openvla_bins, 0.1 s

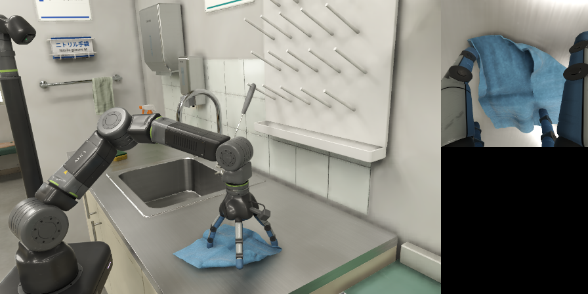R 57 256 916, 9 96 28, -99 5 12, 150, tips 0 -86 147, 113 0 131, 0 85 147, -115 0 129. Camera 518, -6 -96 -28

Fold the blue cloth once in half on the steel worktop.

129 128 128 128 128 128 255 128 128 128 128 128 128 128 128 128 128 128 128
